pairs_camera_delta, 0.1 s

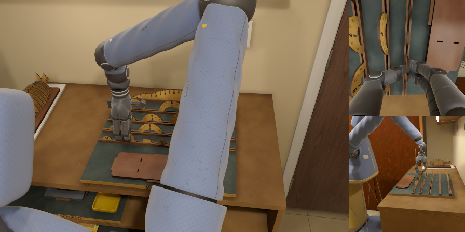R -180 69 1227, 3 81 59, -15 59 -79, 0, tips 0 -10 176, 15 10 178, -15 10 178. Base. Camera 905, -4 -76 -65

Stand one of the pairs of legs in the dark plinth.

position x=+0 y=-2 z=-1 thumb thumb_x=+0 thumb_y=+28 thumb_z=-16 index index_x=+0 index_y=-22 index_z=-11 middle middle_x=+0 middle_y=-22 middle_z=-11 | base forward=+0 left=+0 turn_left=+0.0
